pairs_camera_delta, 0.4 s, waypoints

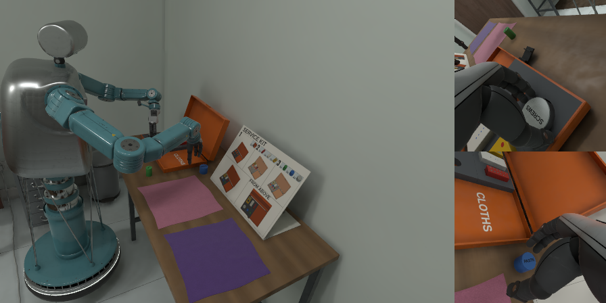R -156 28 1245, -12 88 47, 30 -42 86, 64, tips 15 8 124, 21 86 125, 4 86 125. L -429 -102 1548, -12 87 47, -27 -49 83, 59, tips 15 -9 125, 22 -83 125, 4 -83 125. Base. Camera 730, 12 -88 -47

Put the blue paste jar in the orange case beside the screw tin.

R: position x=+50 y=-6 z=+37 rotation rx=+0.5 ry=-2.4 rz=-1.4 grip=+1 thumb thumb_x=+0 thumb_y=+0 thumb_z=+0 index index_x=+0 index_y=+0 index_z=+0 middle middle_x=+0 middle_y=+0 middle_z=+0 | L: position x=-9 y=-51 z=-15 rotation rx=+0.7 ry=-5.5 rz=-3.0 grip=+4 thumb thumb_x=+0 thumb_y=+2 thumb_z=+0 index index_x=+0 index_y=-3 index_z=+0 middle middle_x=+0 middle_y=-3 middle_z=+0
